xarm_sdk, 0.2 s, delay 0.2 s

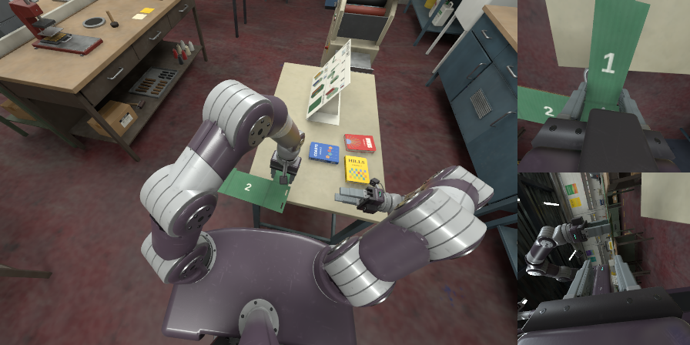R 318 -251 999, 9 100 0, 0 0 -100, 40. L 379 -45 981, 0 0 -100, -26 -97 0, 60. Base. Camera 7 8 1627, 51 5 -86, 10 -99 0
right.set_servo_cartesian([318.2, -251.1, 999.3, -89.9, 0.1, -5.3])
right.set_gripper_position(363)
left.set_servo_cartesian([379.3, -44.5, 981.1, 179.9, -0.1, -15.0])
left.set_gripper_position(542)
base.move(0.0, 0.0, 0.0)

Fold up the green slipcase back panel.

right.set_servo_cartesian([319.7, -253.1, 998.4, -89.8, 0.2, -5.3])
left.set_servo_cartesian([380.8, -46.3, 980.7, 180.1, 0.0, -15.0])
left.set_gripper_position(452)
base.move(-6.4, 6.3, 1.7)
